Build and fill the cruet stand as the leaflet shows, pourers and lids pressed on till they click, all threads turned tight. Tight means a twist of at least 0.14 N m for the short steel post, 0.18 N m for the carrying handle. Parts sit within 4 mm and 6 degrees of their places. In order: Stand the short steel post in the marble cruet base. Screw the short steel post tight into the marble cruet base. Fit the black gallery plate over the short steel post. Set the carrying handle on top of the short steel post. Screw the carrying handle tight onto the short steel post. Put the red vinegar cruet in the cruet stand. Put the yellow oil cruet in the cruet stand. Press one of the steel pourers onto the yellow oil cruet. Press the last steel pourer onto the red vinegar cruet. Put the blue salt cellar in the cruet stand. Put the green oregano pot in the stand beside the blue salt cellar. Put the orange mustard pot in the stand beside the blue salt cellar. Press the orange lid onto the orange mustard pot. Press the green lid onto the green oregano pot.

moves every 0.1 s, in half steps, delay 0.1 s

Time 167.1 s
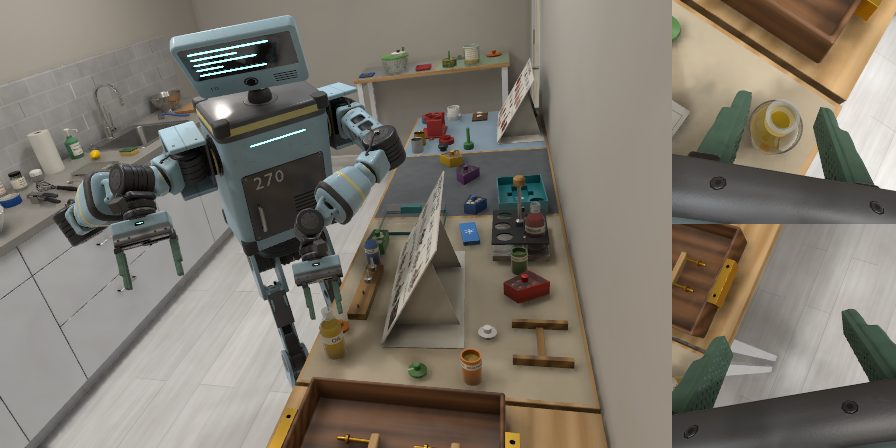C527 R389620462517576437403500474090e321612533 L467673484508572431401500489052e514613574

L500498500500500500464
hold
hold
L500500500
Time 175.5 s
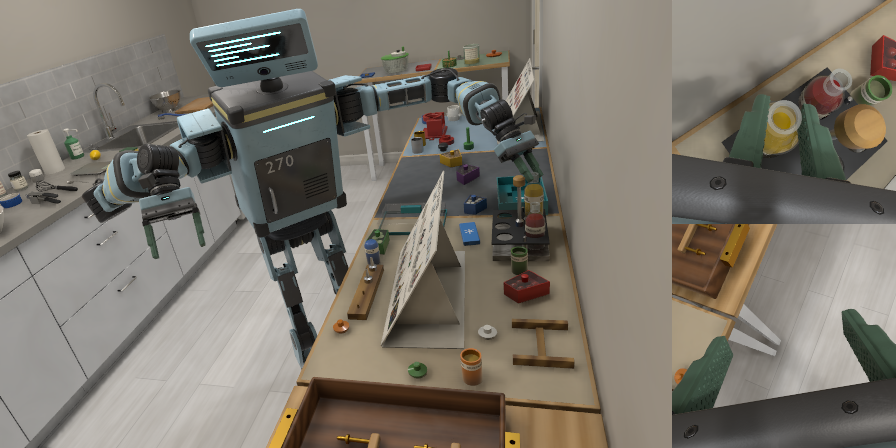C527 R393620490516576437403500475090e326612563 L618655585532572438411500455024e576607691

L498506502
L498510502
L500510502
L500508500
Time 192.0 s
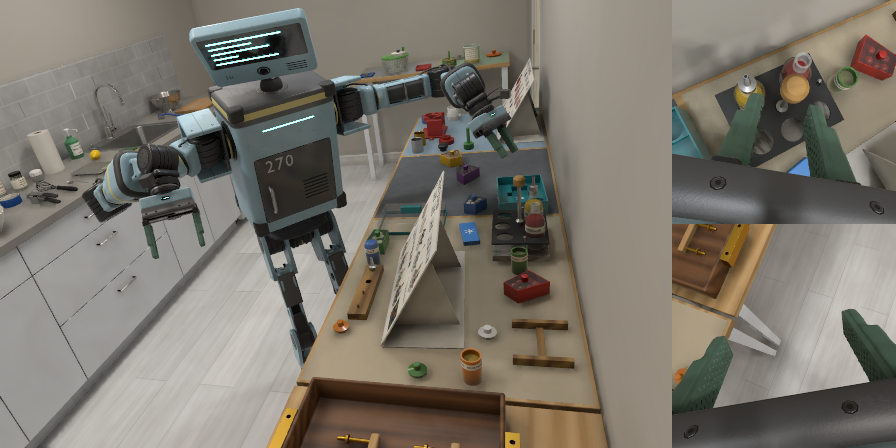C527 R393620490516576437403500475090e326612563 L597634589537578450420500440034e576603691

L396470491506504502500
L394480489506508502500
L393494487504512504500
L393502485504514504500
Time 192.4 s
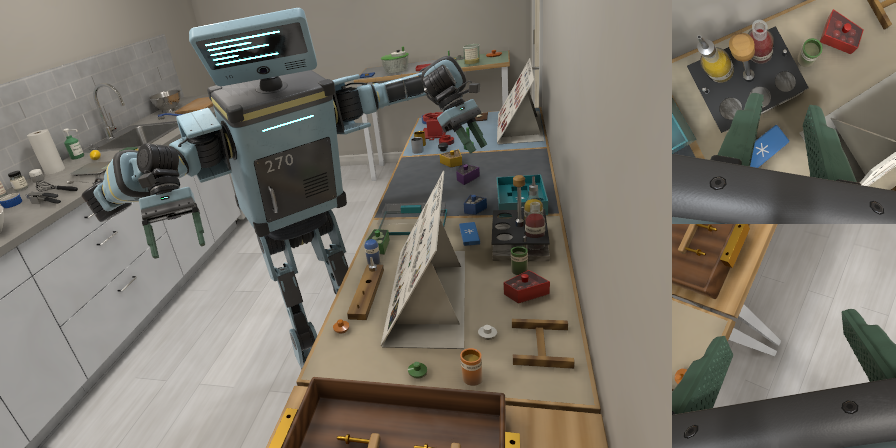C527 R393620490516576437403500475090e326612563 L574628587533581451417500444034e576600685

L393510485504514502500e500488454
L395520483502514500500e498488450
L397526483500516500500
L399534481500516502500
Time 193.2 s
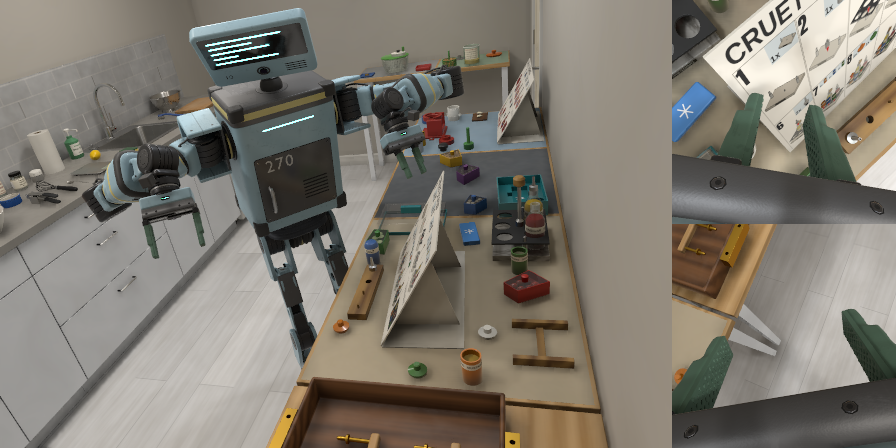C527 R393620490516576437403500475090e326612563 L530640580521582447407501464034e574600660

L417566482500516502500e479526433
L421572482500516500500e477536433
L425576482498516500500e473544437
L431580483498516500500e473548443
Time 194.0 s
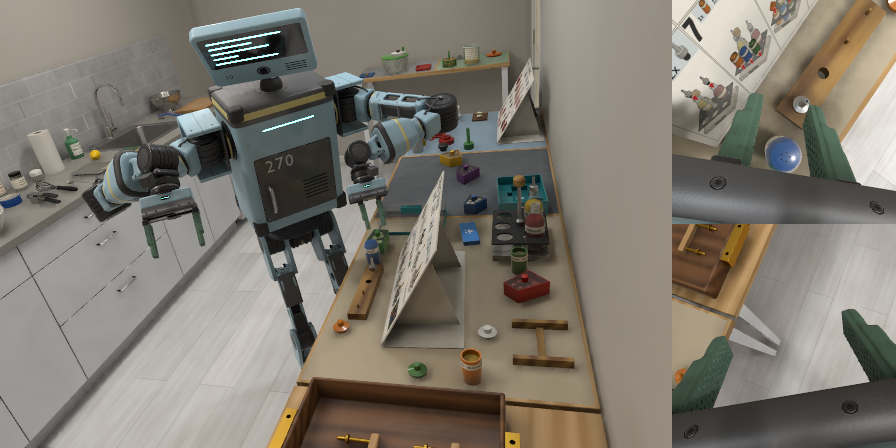C527 R393620490516576437403500475090e326612563 L499673572509581442401500485034e562619635

L474546493500506500500
L488524495
L496508500
hold
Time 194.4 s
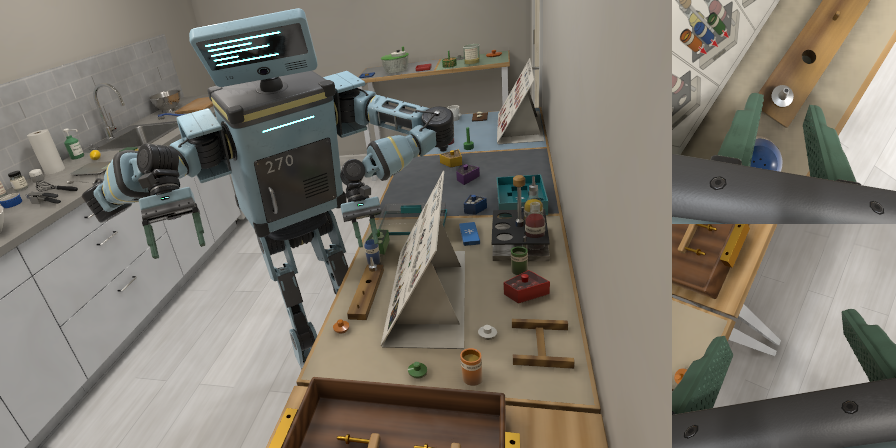C527 R393620490516576437403500475090e326612563 L494682570507581442401500488034e559624633

hold
L500512492
L501524486
L501534480500502500500
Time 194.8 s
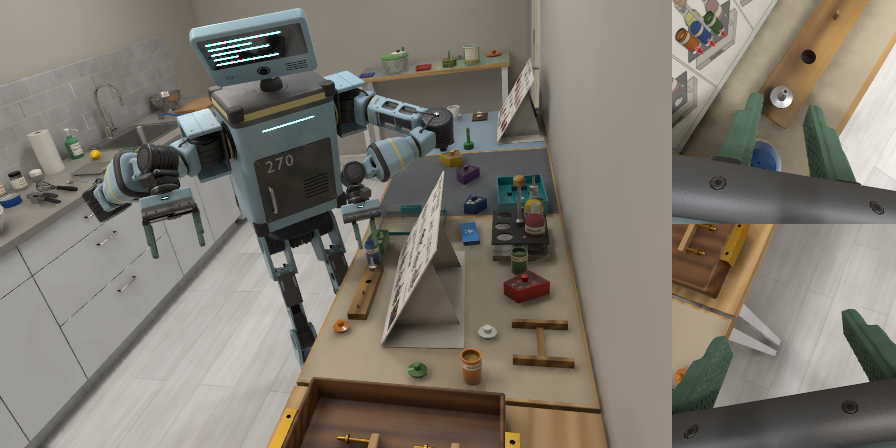C527 R393620490516576437403500475090e326612563 L494684569507581442401500488034e559625633

L501536476e490512494
L501534478
L501528480
L501524484
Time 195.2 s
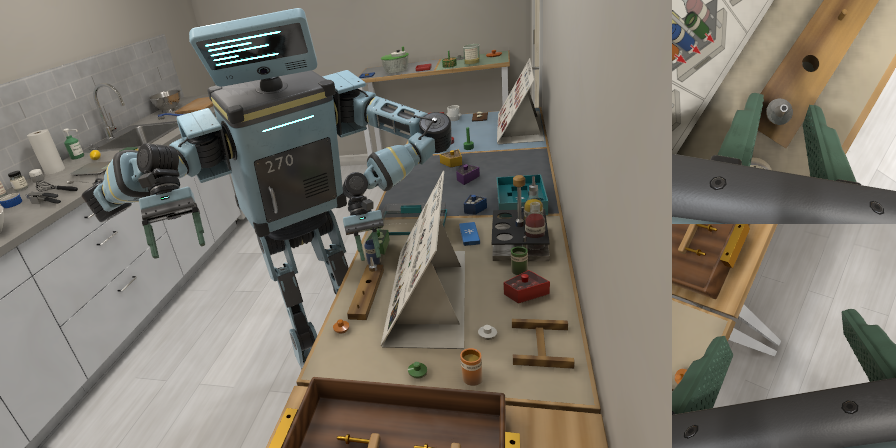C527 R393620490516576437403500475090e326612563 L495691564506581442401500489034e557628631

L501516488
hold
hold
L500500500498500500466
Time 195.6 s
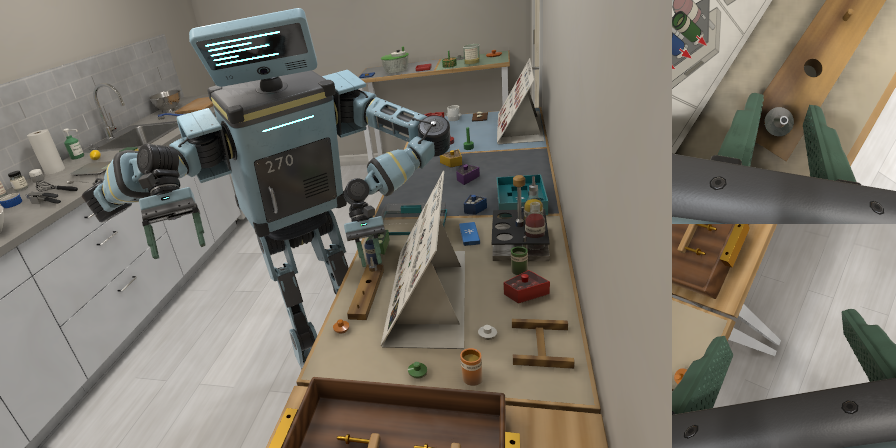C527 R393620490516576437403500475090e326612563 L495693563506581442401500489034e556629631

hold
hold
hold
L500500500
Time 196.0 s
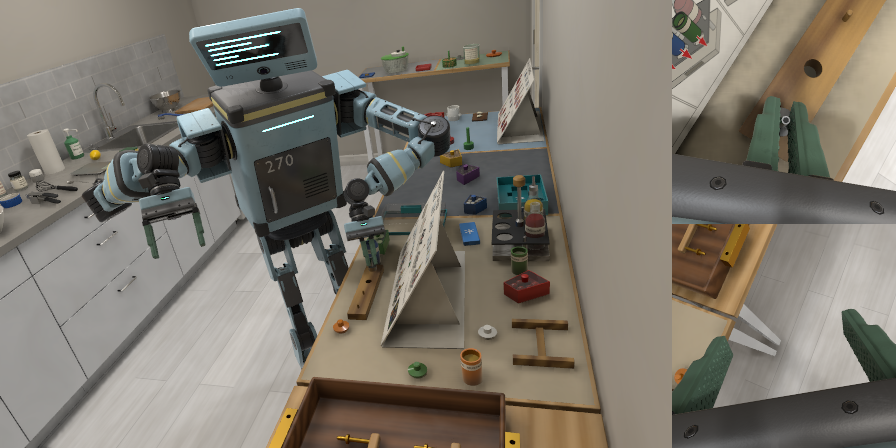C527 R393620490516576437403500475090e326612563 L495693563506581441401500489008e556630631

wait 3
L500474500
L502444500e508464494
L506418498e512446497
L510404498502500500500e516440503
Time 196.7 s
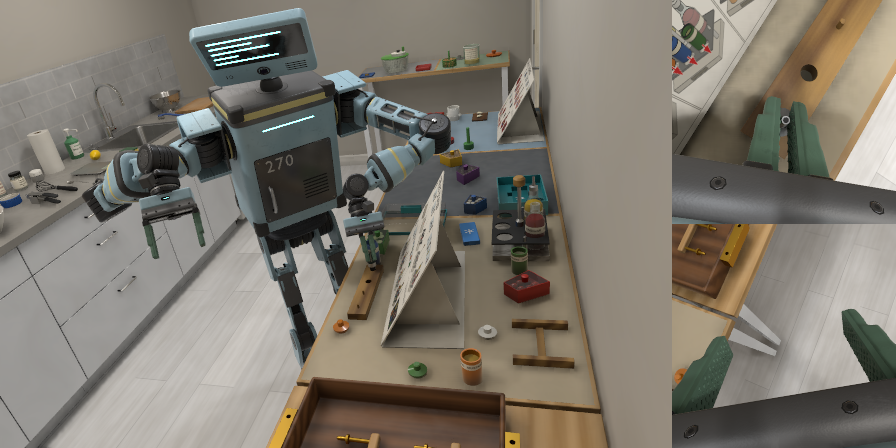C527 R393620490516576437403500475090e326612563 L495686563506581441401500489008e558623631

L520396497e520436509
L526398499e521436517
L536402500e523440525
L542402496e522440533
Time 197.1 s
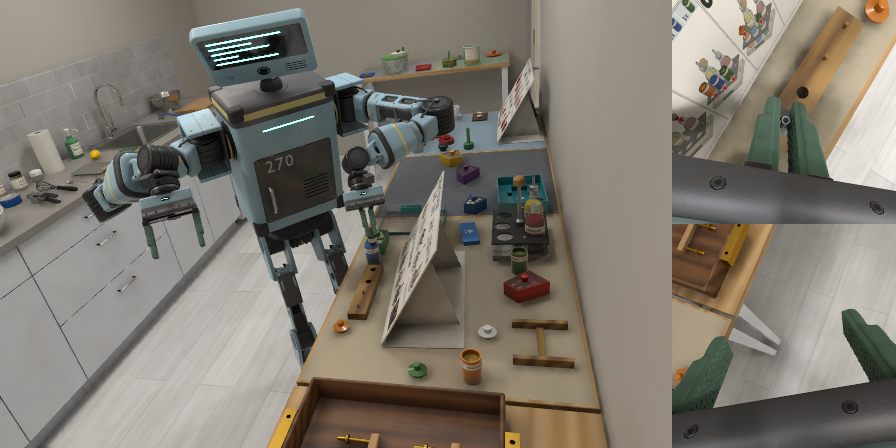C527 R393620490516576437403500475090e326612563 L500664562506581442401500489008e562609634

L550410496
L558410497
L564418499
L570422497500496500500
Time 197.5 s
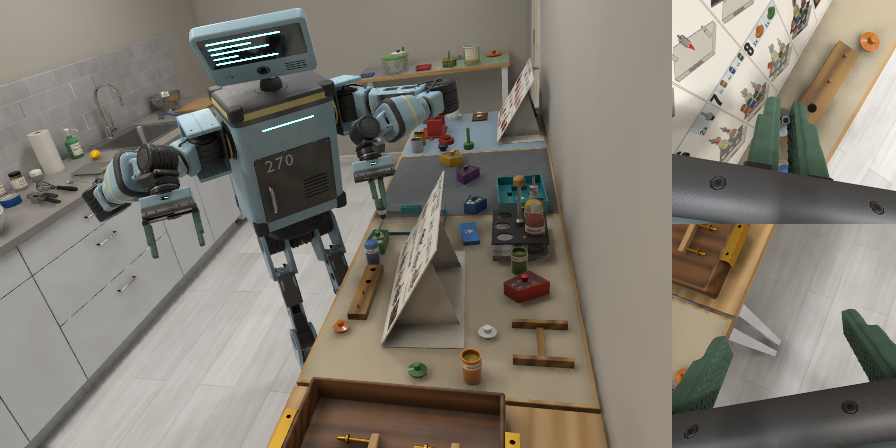C527 R393620490516576437403500475090e326612563 L511644562506581442401500489008e568600644

L580428496500488500500
L586436496500482498500e512470539
L592444499502476498500e510472535
L598452499500472500500e509480530
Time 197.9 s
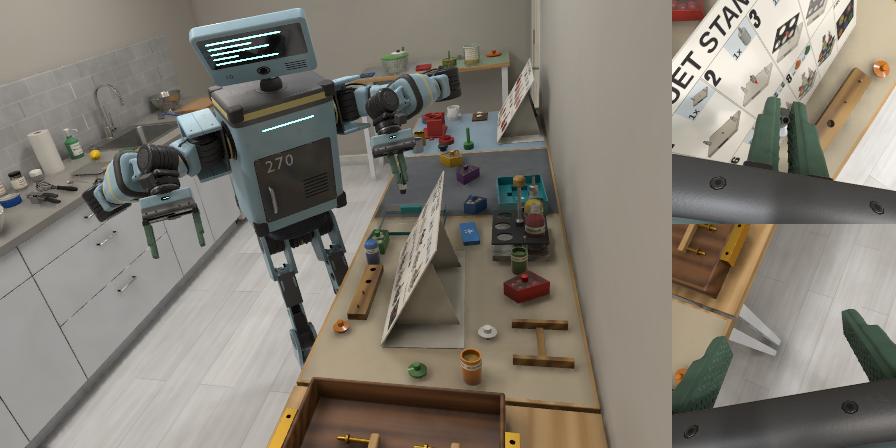C527 R393620490516576437403500475090e326612563 L528629562512581442402500480008e571594652

L604464499500470500500
L606470499500468498500
L608480499500466498500
L608494499500466498500
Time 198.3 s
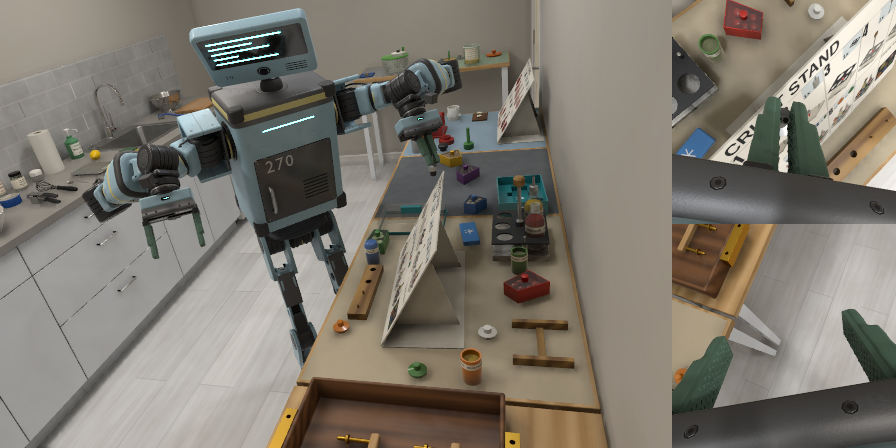C527 R393620490516576437403500475090e326612563 L551621562524581447409500458008e572592657

L610506501500466498500
L610514501500466500500e502502506
L606526503500466500500
L602534503500466498500
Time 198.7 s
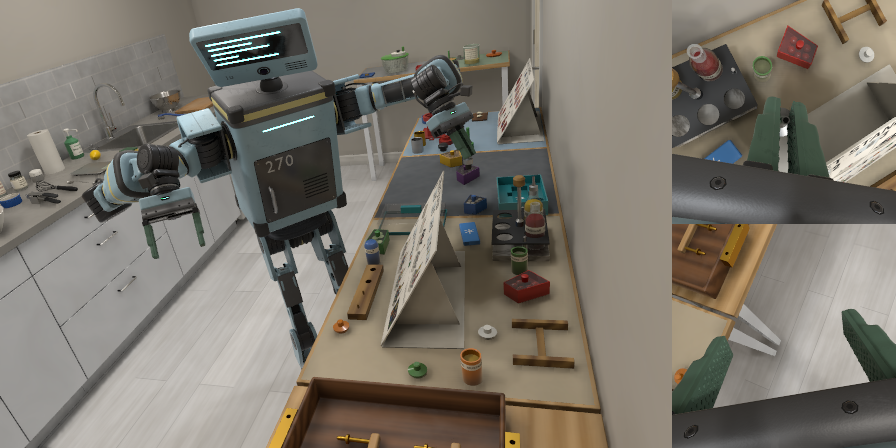C527 R393620490516576437403500475090e326612563 L574623562537581455423500436008e573594659

L598546503500466498500
L594552503500466498500
L588560502500468500500
L582568504500472500500
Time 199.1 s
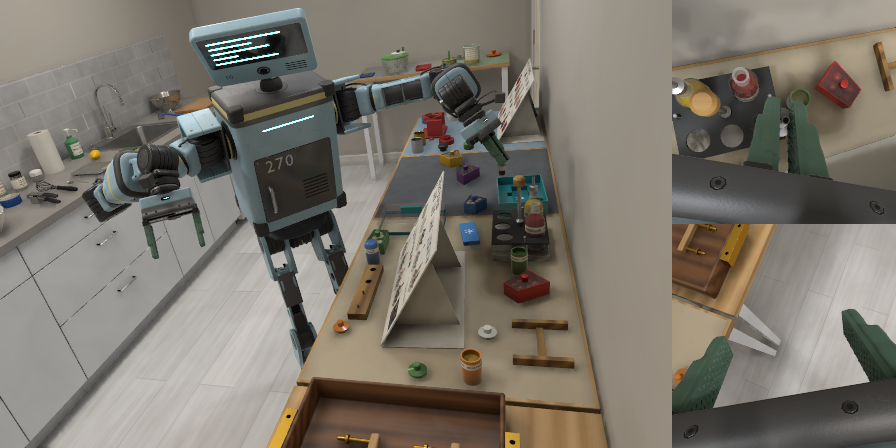C527 R393620490516576437403500475090e326612563 L595633563547581466441500419008e573599657

L574572504500474498500
L562574503500476498500
L542562502500482500500
L526548501500490500500
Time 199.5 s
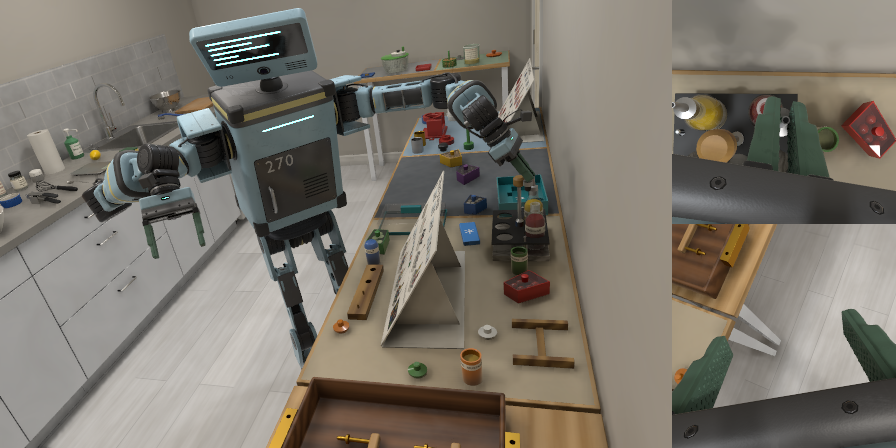C527 R393620490516576437403500475090e326612563 L610648563553582476457501410008e572605652

L510526500
hold
hold
hold
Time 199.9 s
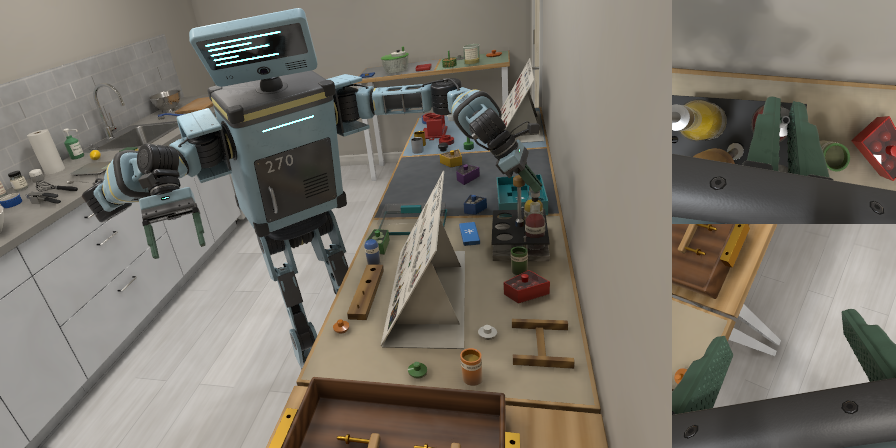C527 R393620490516576437403500475090e326612563 L613653563553581477460501408008e571606652

hold
L502504502
L502508502498498500500e500496502
L502510502
L502508500
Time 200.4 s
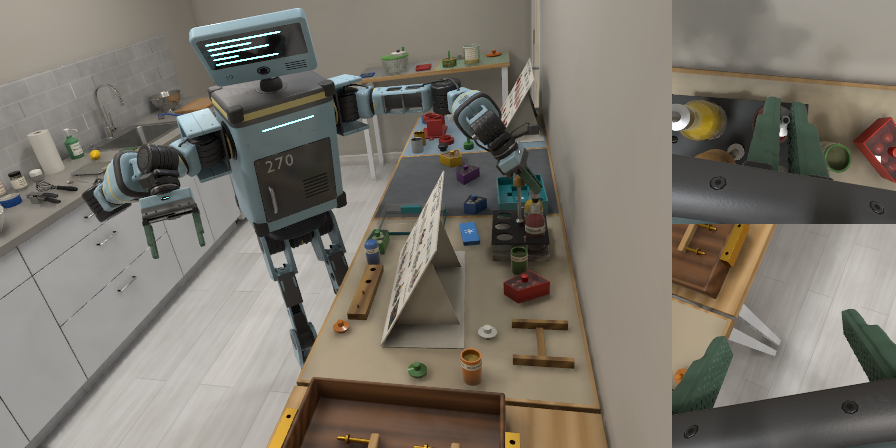C527 R393620490516576437403500475090e326612563 L613654564554581477460500408008e571606652

L502514502
L500512500
L500510500
L500512500
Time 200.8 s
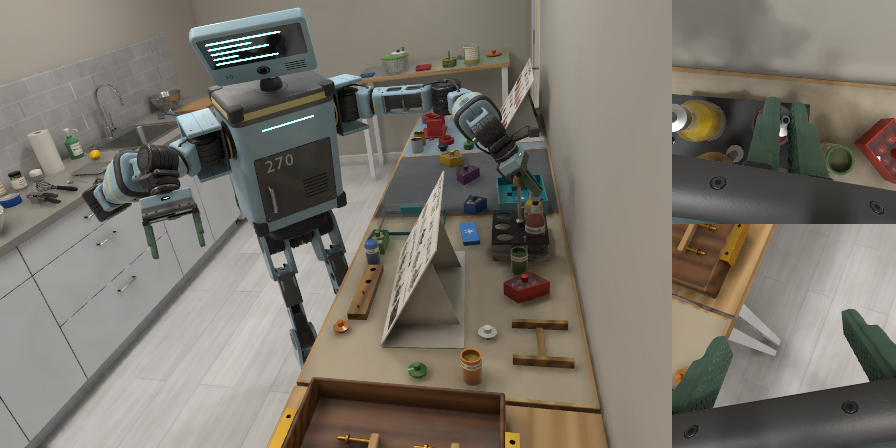C527 R393620490516576437403500475090e326612563 L613657564553581477460500408008e571607652

L500512500
L500512500
L500512498
L500512500
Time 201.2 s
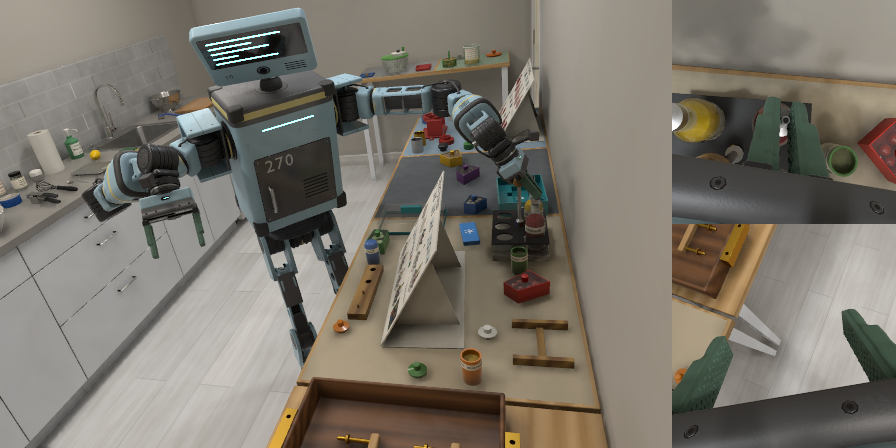C527 R393620490516576437403500475090e326612563 L613659564553581477460500408008e571608652

L500510500
L500514500
L500520500
L502502498500500500500
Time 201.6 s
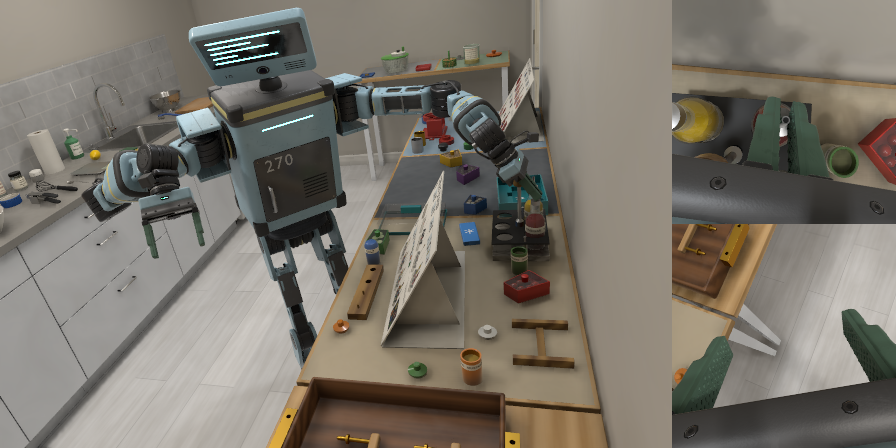C527 R393620491516576437403500475090e326612563 L613660564554581476461500408008e571608652

L502502500
hold
L500502500
hold
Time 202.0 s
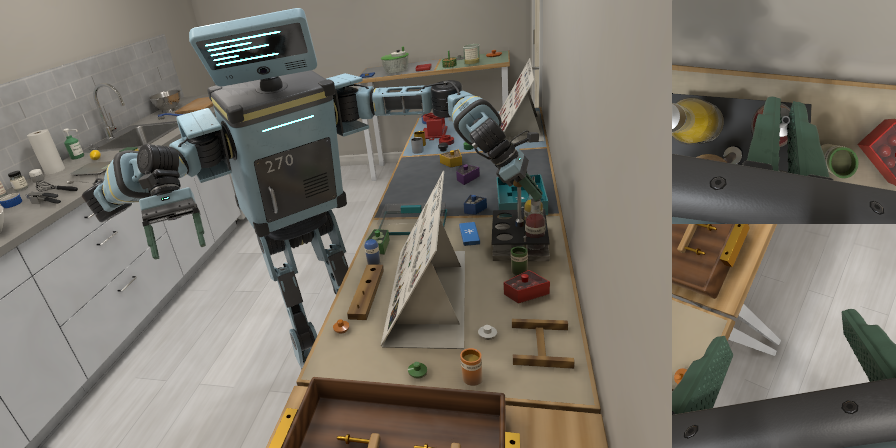C527 R393620490516576437403500475090e326612563 L613659564554581476461500408008e571608652

hold
hold
L500506500502502500500
L502512500
L502516500
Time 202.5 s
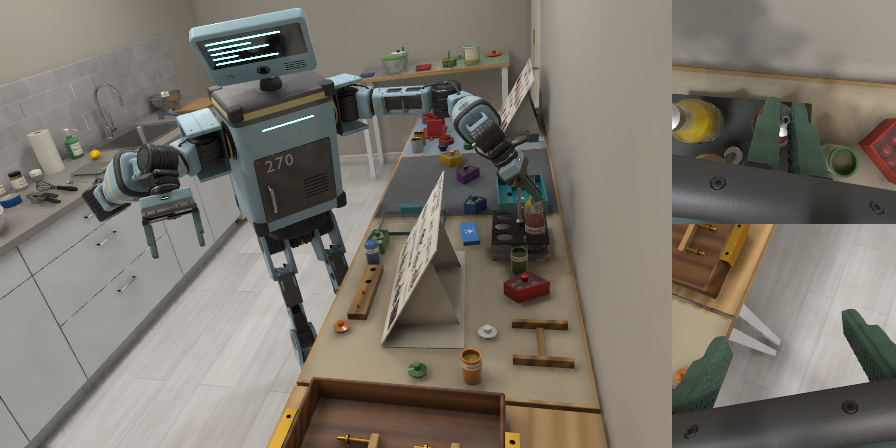C527 R393620491516576437403500475090e326612563 L613659564554581476460500408008e571608652

L502520500
L502524498
L504530498
L504534498
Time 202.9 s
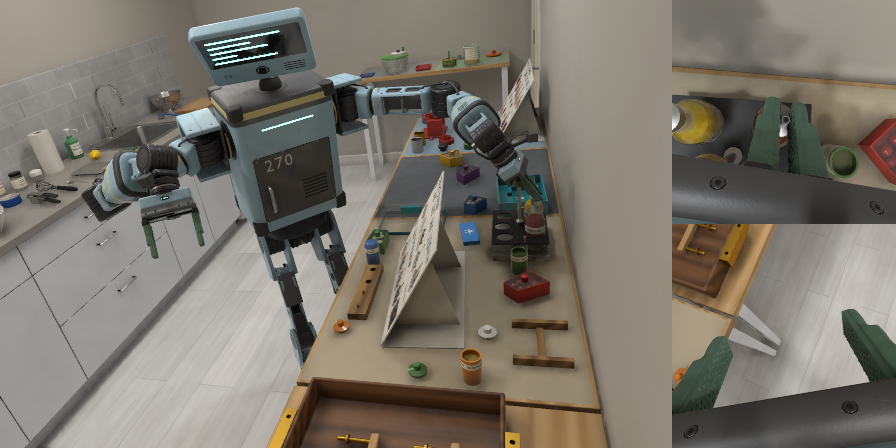C527 R393620491516576437403500475090e326612563 L613660564555580476460500408008e571609652

L504538500502500504500
L504542500
L506546500
R506502496 L504506498502500502500
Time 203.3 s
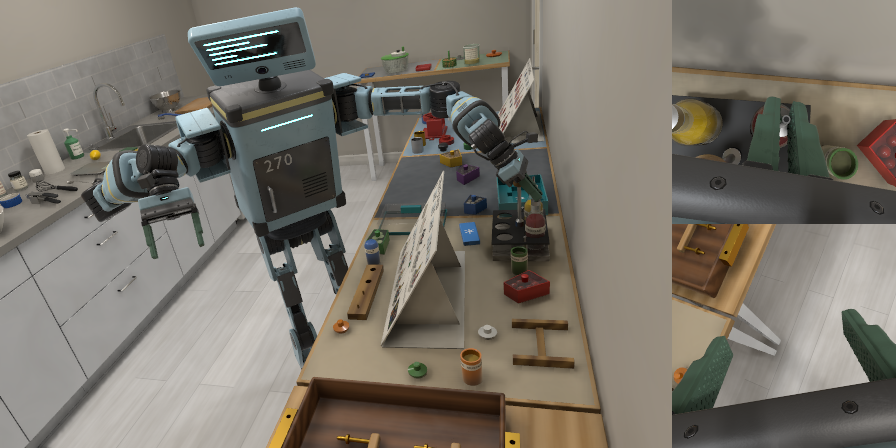C527 R392621491516576437403500475090e326612563 L613660564555580475460499408008e571609652

hold
hold
hold
R500498500
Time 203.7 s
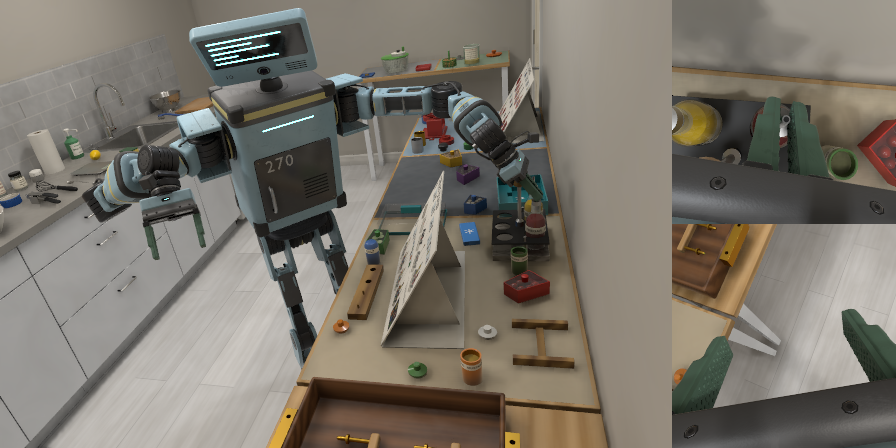C527 R393621490516576437403500475090e326612563 L613660564554580476460500408008e571609652

hold
L502502498
hold
hold
hold
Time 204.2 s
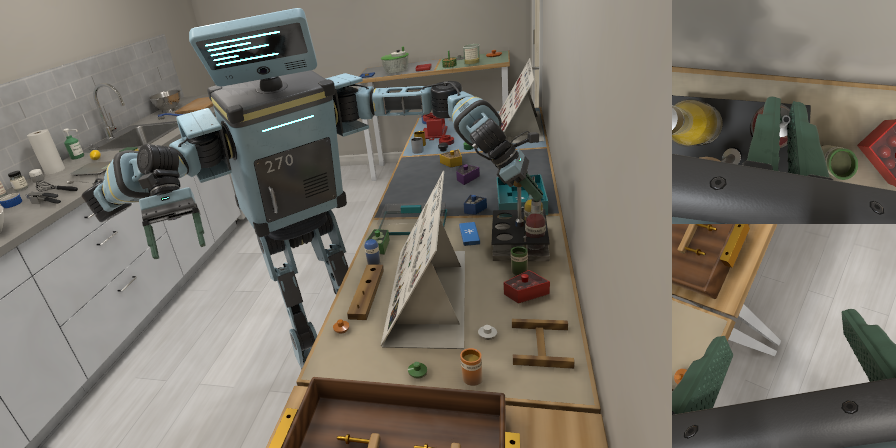C527 R393621490516576437403500475090e326612563 L614660563554581476460500408008e571609652

L500502500500500500510
hold
hold
hold
hold
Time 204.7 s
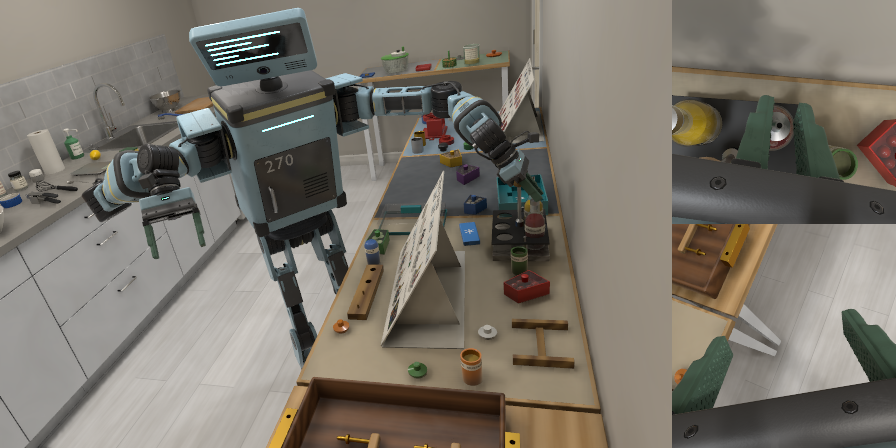C527 R393621490516576437403500475090e326612563 L614660563554580476460500408018e571609652

hold
hold
hold
L500504500502500502500
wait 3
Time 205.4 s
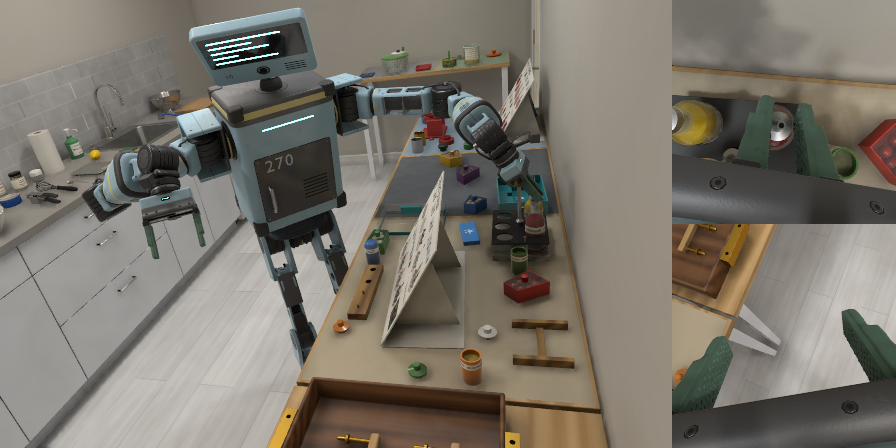C527 R393621490516576437403500475090e326612563 L614660563554581477460500408018e571609652

L490478505
L480452509500504500507
L471424511500510500500
L463412510502518500520
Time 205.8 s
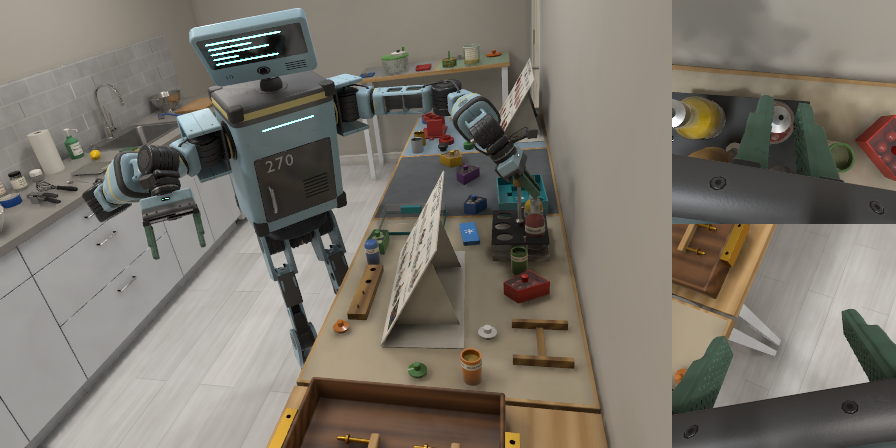C527 R393621490516576437403500475090e326612563 L611653565553581475458500409025e572605655

L455406510500524500500
L445410509500528502523
L433418509500530502500
L423426508500532500508
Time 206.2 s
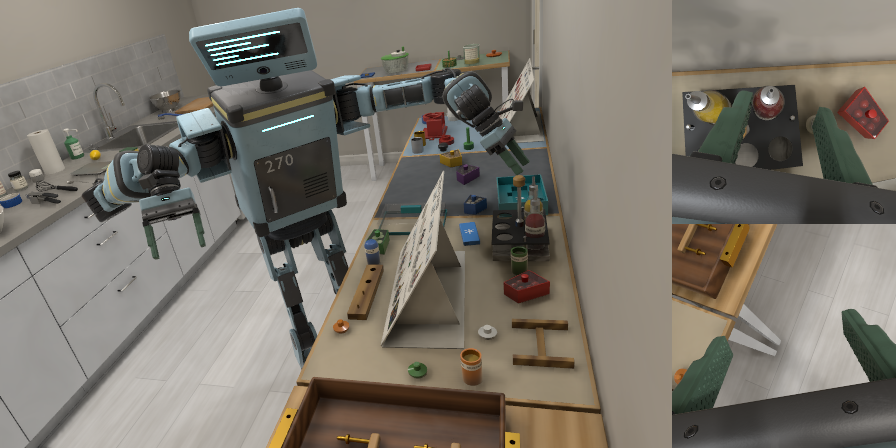C527 R393621490516576437403500475090e326612563 L600633567548581466442500418062e574599662

L415440510502532500500
L405452511502534502500e501478520
L399470511500534502500e501482520
L393486513500536502500
